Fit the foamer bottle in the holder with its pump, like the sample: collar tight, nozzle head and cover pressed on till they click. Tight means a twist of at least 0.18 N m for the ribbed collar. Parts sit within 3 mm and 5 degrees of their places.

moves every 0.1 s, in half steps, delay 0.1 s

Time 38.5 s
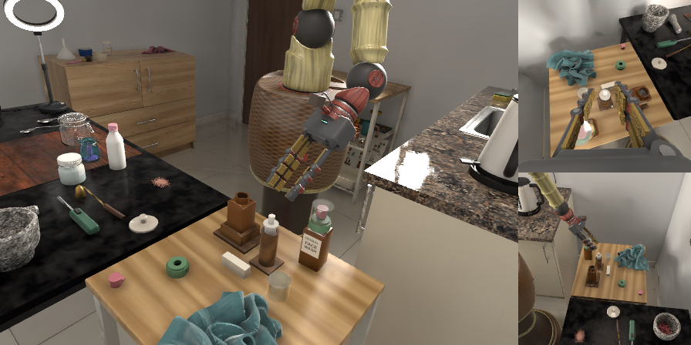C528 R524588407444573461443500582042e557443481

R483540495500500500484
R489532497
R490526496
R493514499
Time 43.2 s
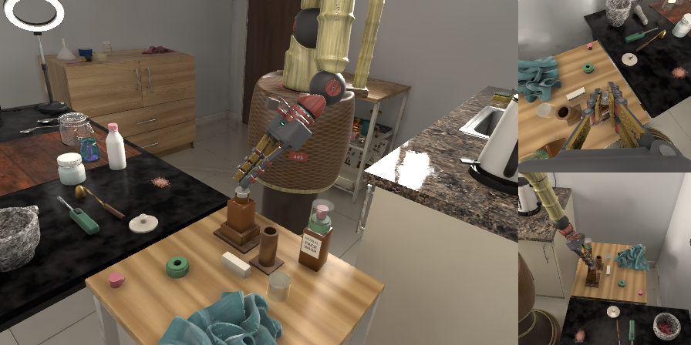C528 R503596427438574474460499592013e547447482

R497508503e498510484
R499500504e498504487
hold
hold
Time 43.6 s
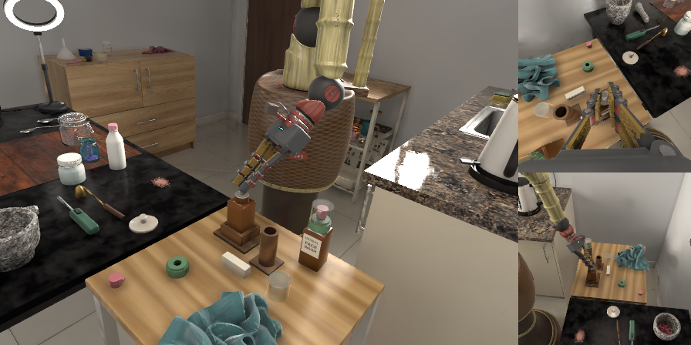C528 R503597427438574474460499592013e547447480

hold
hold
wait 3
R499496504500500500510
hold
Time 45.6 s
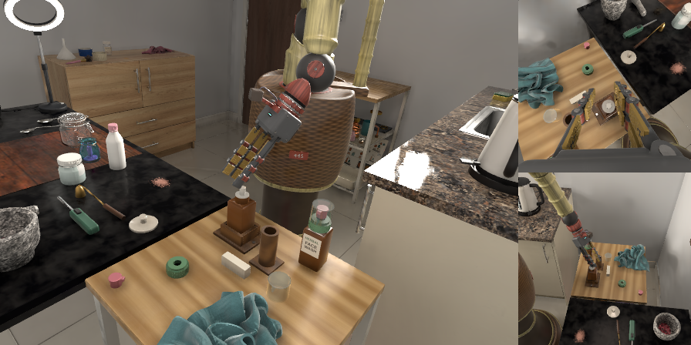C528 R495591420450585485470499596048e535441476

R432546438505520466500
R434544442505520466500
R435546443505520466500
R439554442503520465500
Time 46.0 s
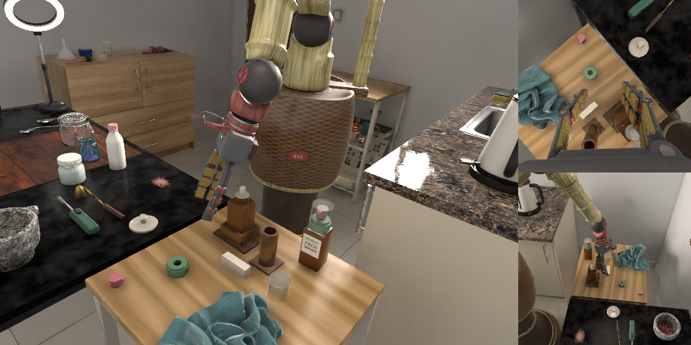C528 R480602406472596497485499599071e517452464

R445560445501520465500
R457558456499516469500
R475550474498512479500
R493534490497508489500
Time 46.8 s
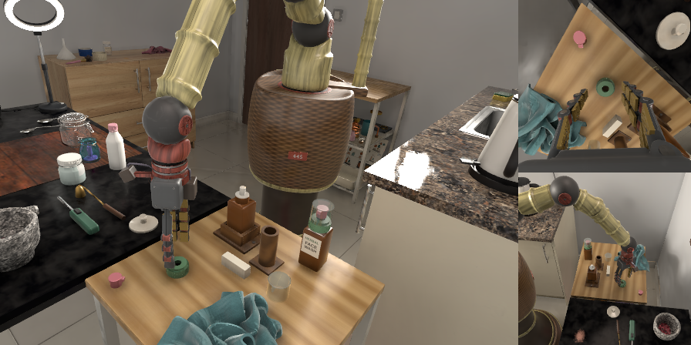C528 R468618394500600501501499600071e501472457

R504506501
R507520504
R509532505499500501500
R509540505
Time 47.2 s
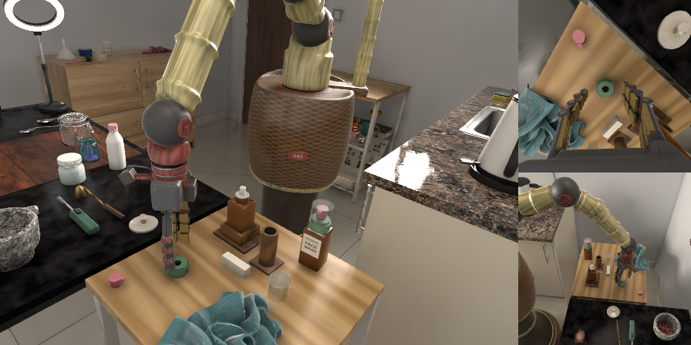C528 R469622394500600501501499600071e501475456

R507536504499500501488
R504530504
R501518501
hold
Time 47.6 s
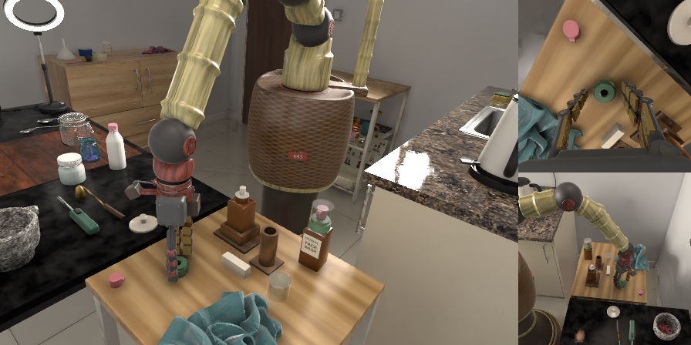C528 R469629394500600500501500600071e501479455

hold
R503494503500500500472
R503496503
hold
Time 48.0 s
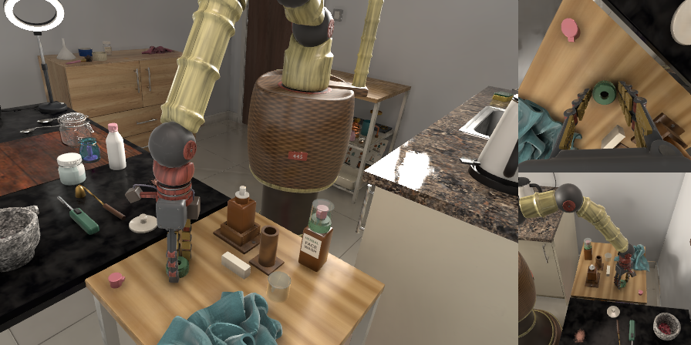C528 R469631395500600500501500600052e500480454

hold
hold
hold
hold
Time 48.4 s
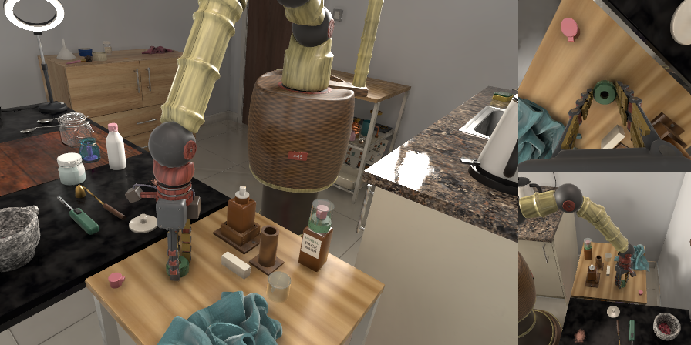C528 R469631394500600500501500600046e500480454

R501496501500500500490
hold
hold
hold
hold
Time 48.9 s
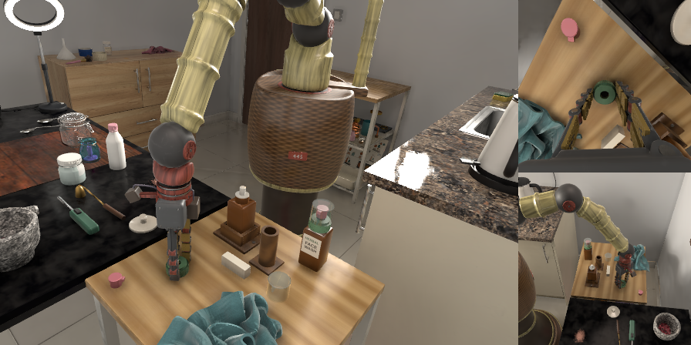C528 R469631394500600500501500600046e500480454

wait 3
R504496501
hold
R504496501
hold
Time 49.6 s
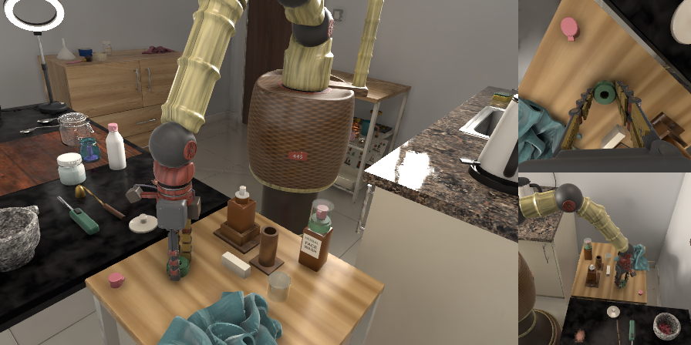C528 R470631394500600500501500600046e501480454

hold
R503472503500496500500
R504442504500492500500
R513412512500482500500
R526402528500470500500
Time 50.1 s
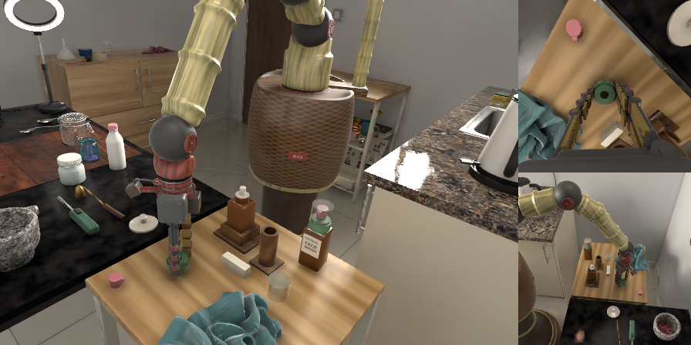C528 R470625394500600500498500600046e501475456

R538408539500464500500
R546422547501462499500
R552436553501460499500
R554442554501458499500
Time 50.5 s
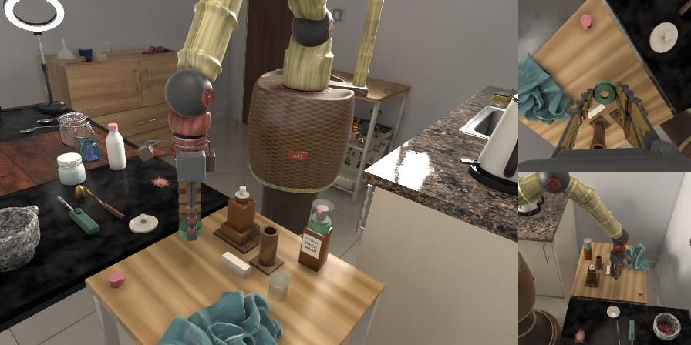C528 R477607402499600499474501597046e507457464

R554444557503458500500
R555444555503460500500
R555446555501460499500
R554448554501460499500
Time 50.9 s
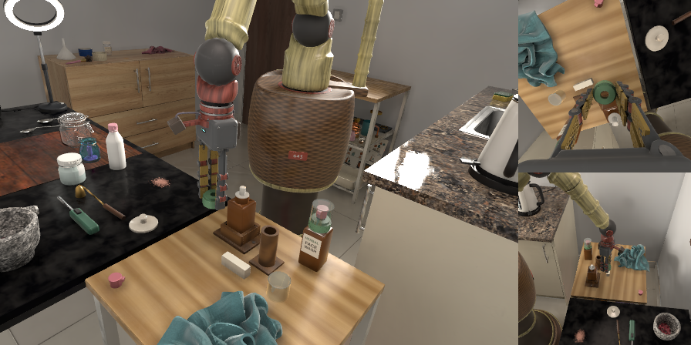C528 R488595413499600499446500584046e515443473

R552452553501460499500
R548464548501460499500
R535502536501466499500
R519538521501474499500
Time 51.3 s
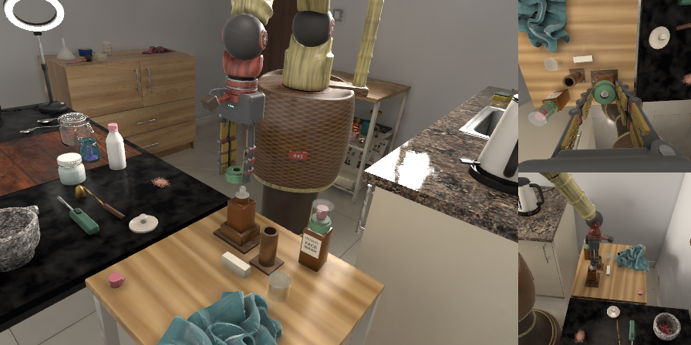C528 R500586425500600499421500562046e523432483

R507552510
R501542501500496500500
R500522503
hold
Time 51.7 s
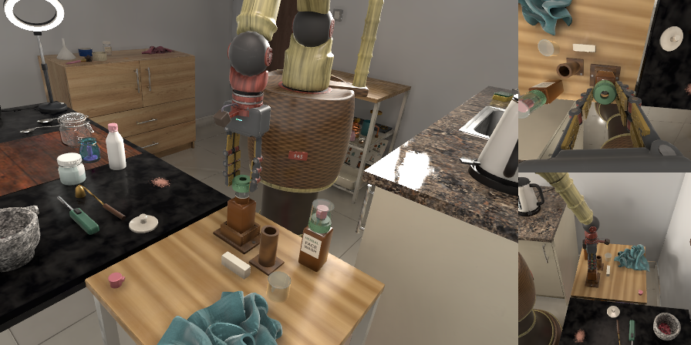C528 R502595427500600500416500555046e522437478

hold
hold
R502500504
R503504506
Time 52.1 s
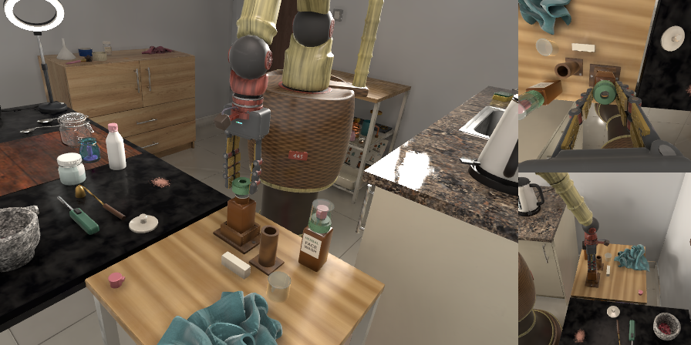C528 R502596427500600500416500555046e521437478

R503508506
R502508504
R501508501
R500508500499508501500
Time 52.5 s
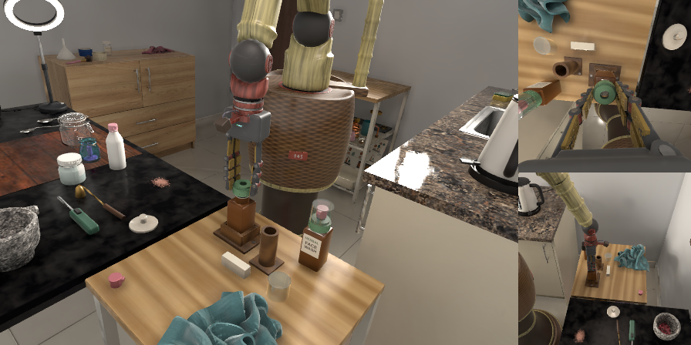C528 R502598428500600500416500555046e521439477

R500508500499550501500
R500506503500594500500
R500504503500616500500
R500504503500620500500
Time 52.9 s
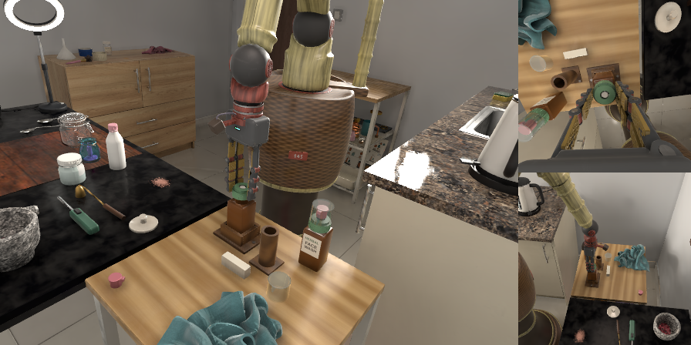C528 R502600427500600500441500581046e521440476

R501502501500620500500
R500500503500620500500
R500498503500622500500
R500498503500622500500
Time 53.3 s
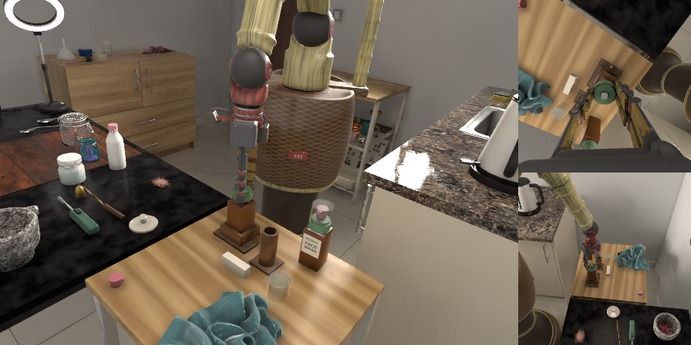C528 R502601427500600500525500597046e521440476

R500498503500622500500
R500498503501620501500
R499498504501620501500
R499498504500622500500
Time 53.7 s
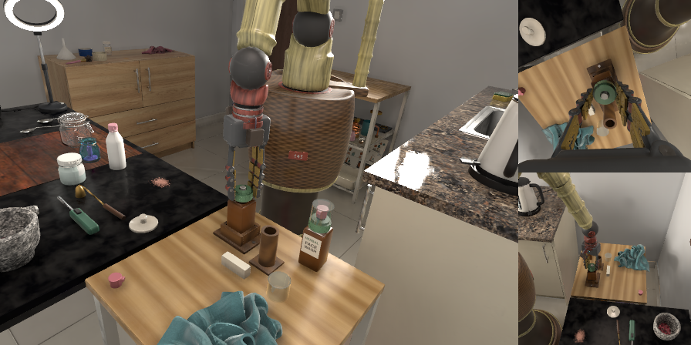C528 R502601427500600500595500530046e521441476

R499498504500622500500
R499498504501620501500
R499498504501620501500
R499498504501622501500
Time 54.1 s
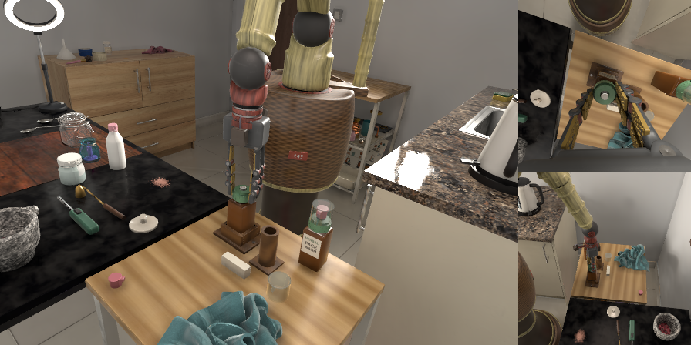C528 R502601427500600499583500444046e520441476

R500498506501622501500
R500498506501620501500
R500498506503620500500
R500498506503622500500
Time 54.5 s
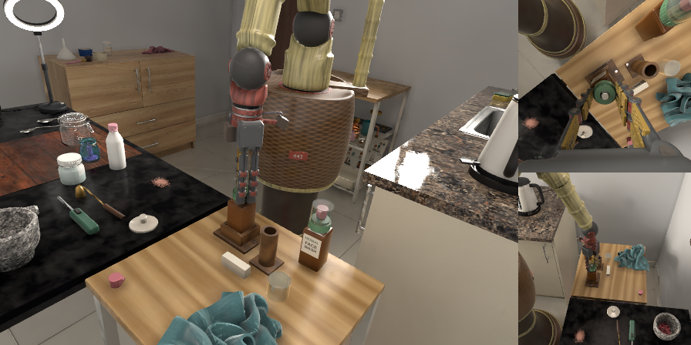C528 R502602427500600499507499400046e520441477

R502498504503622500500
R502498504503620500500
R502498504503620500500
R502498504503620500500
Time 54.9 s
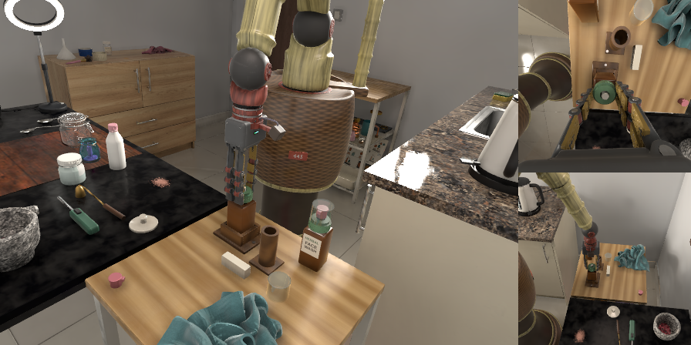C528 R502602427500600499434499425046e521441477

R502498504503620500500
R502498504501614499500
R502498504501572499500
R502498504503526500500
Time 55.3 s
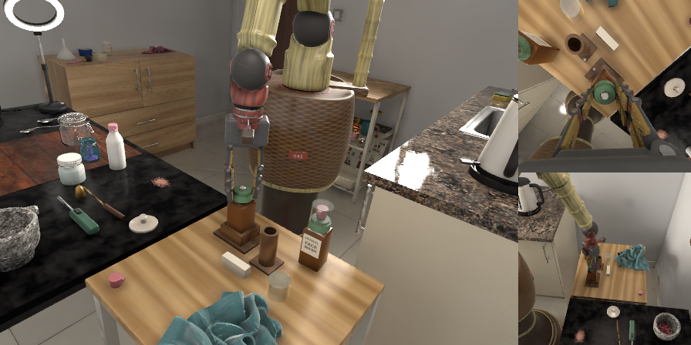C528 R502602427500600499400500502046e521441477

hold
hold
R502498504500500500512
hold
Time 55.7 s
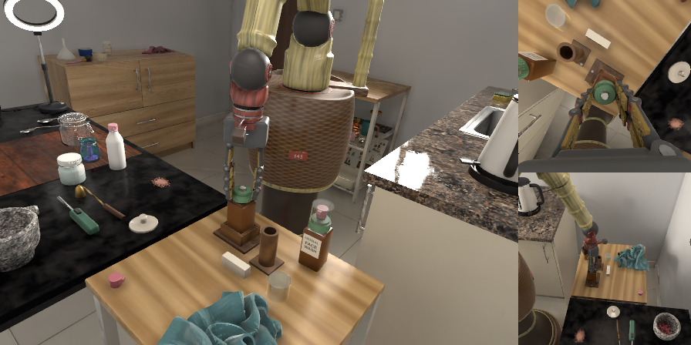C528 R502602427500600500401500514046e521441477

hold
hold
hold
R500496500
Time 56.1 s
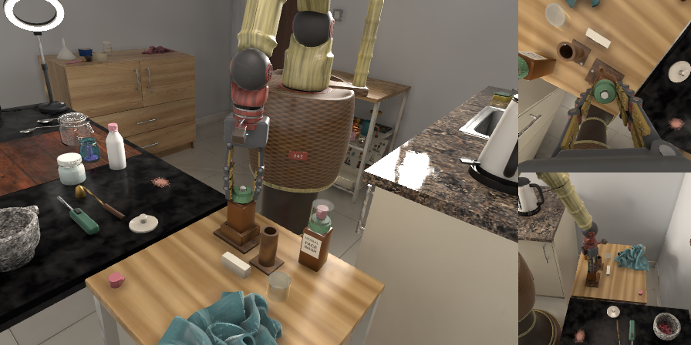C528 R502602428500600500401500514055e521441476

R500496500500492500500
R500498500500450500500
R500500503500406500500
R500498503500384500500
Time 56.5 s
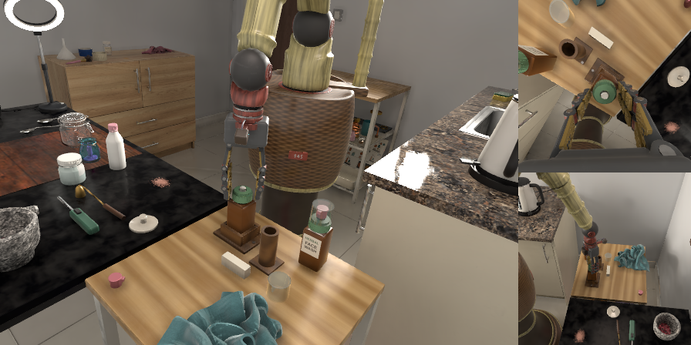C528 R502602427500600500400500499058e521442476

R500496503500380500500
R501496501500378500500
R501498501500378500500
R499496501500380500500
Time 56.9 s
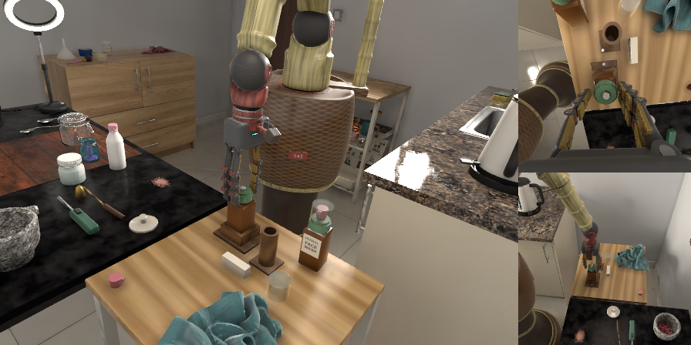C528 R502602428500600500437500422058e521442476

R499496501500380500500
R500496503500380500500
R501498501500378500500
R501496501500378500500
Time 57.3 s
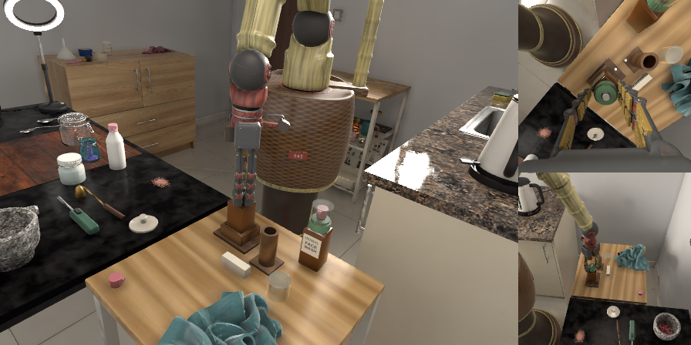C528 R502602428500600500522500402058e521442477

R500496503500380500500
R500496503500380500500
R500498503500380500500
R500498500500380500500
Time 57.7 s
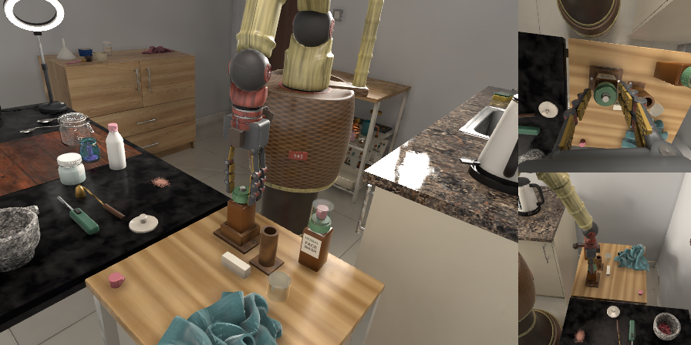C528 R502602428500600500594500467058e521442477

R500496500500378500500
R501496501500378500500
R501496501499380501500
R501498501499380501500
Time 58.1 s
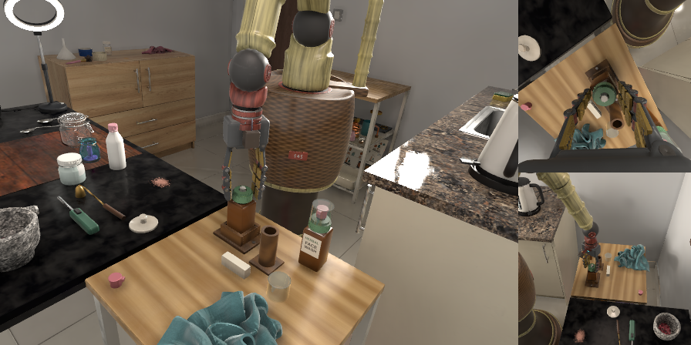C528 R502602428500600500585500553058e521442477

R501498501500380500500
R500498503500380500500
R500496503500380500500
R500496503500378500500
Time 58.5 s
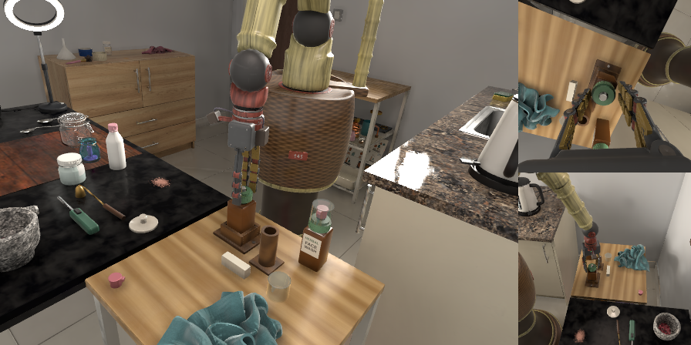C528 R502602427500600500523500597058e521442477

R501496501500378500500
R501498501500380500500
R501498501500388500460
R501498501500430500460
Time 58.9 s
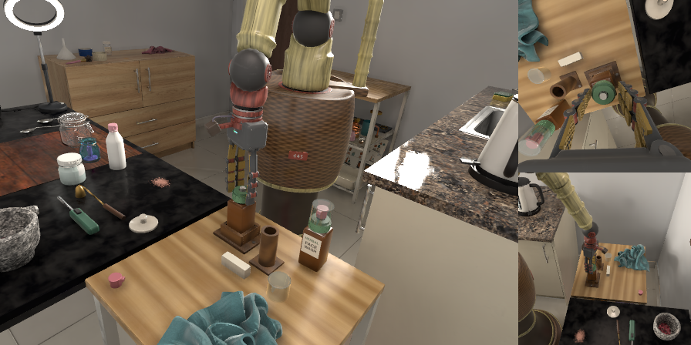C528 R502602428500600500430500571058e521442477

R501496501500474500460
hold
hold
R500496503500500500460
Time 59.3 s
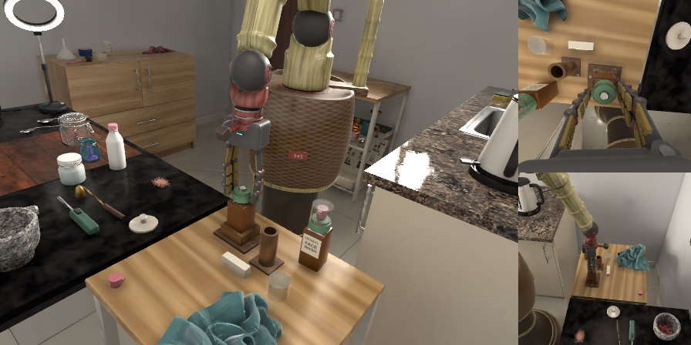C528 R502602428500600500416500555055e521442477

R500496503500500500460
R500496503500500500490
R500498503500500500490
R500498503500500500490
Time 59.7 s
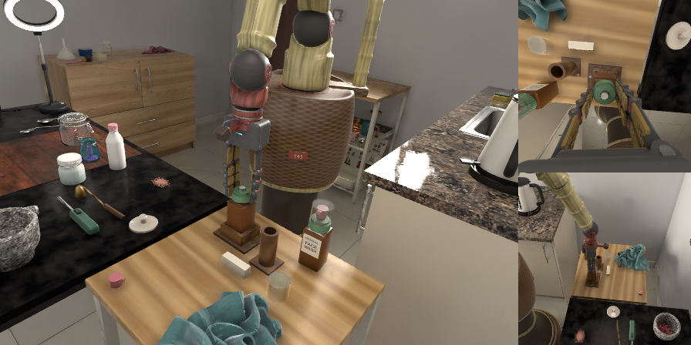C528 R502602428500600500416500555046e521442477

R500498503500508500500
R500498503500550500500
R499500501500596500500
R499500501501616501500
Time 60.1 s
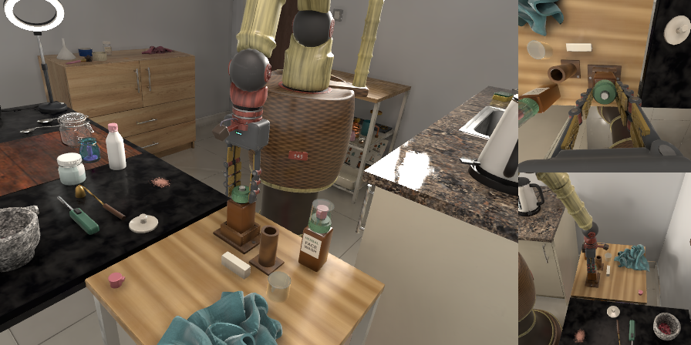C528 R502602428500600500433500574046e521442477

R499500501501620501500
R500500503500622503500
R499500504500622503500
R499500504501620501500
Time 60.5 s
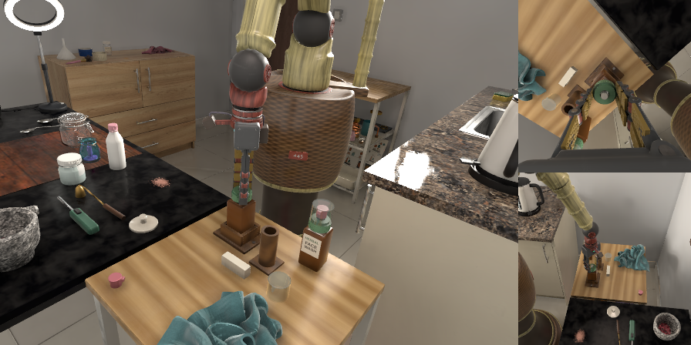C528 R502602427500600500515500599046e521443477

R499500504500620500500
R500500506500622500500
R500500506501622501500
R500500506501620501500
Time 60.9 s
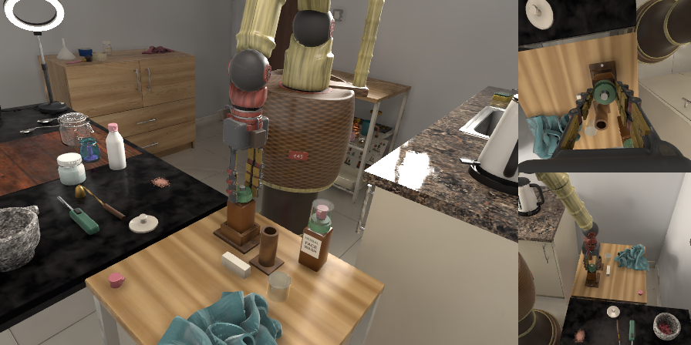C528 R502602427500600500587500549046e521443477

R500502506501620501500
R500502506501622501500
R500500506501622501500
R500500506501620501500
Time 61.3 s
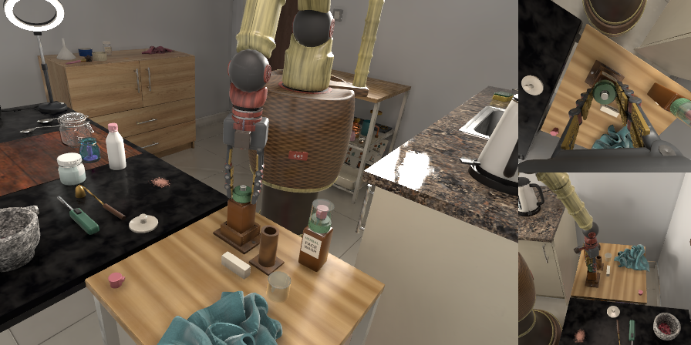C528 R502602427500600500593500463046e521443478

R500500506501620501500
R500500506501622501500
R500500506501622501500
R500500506503620503500
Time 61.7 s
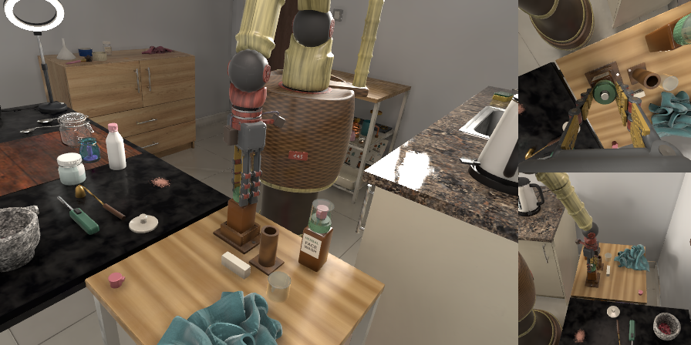C528 R502603427501600499529499404046e521443478

R500500506504620501500
R503500506503622500500
R503500506503622500500
R503500506503620500500
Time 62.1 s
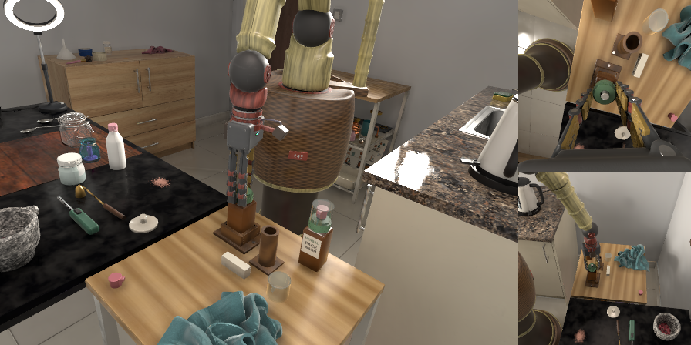C528 R502603427500600499443499418046e521443478

R502500504503620500500
R502498504501620499500
R502498504501612499500
R502498504501572499500
